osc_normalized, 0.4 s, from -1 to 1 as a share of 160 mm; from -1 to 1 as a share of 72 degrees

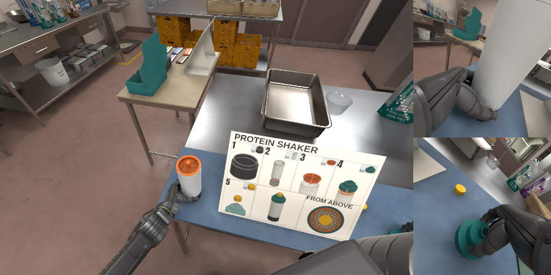R 67 -662 37, 1 0 -100, 76 -65 0, 56, tips 13 6 105, 18 75 106, 4 74 105, -11 72 102, -23 69 92. L 446 -72 35, 15 -85 -50, -99 -17 0, 65, tips 14 -1 104, 18 -78 105, 4 -79 105, -10 -77 103, -23 -76 91. Base. Camera 125 -27 661, 65 -22 -73, -32 -95 0

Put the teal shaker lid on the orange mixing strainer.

[-0.001, -0.005, -0.011, 0.000, 0.000, 0.000, -0.24, 0.000, -0.005, 0.001, 0.000, -0.032, 0.001, 0.000, -0.009, 0.000, 0.000, -0.037, 0.000, 0.000, -0.043, 0.002, 0.000, 0.000, 0.000, 0.000, 0.000, 0.000, -0.25, 0.000, 0.000, 0.000, 0.000, 0.000, 0.000, 0.000, 0.000, 0.000, -0.005, -0.006, -0.003, 0.000, 0.000, 0.000, 0.000, 0.000, 0.000]
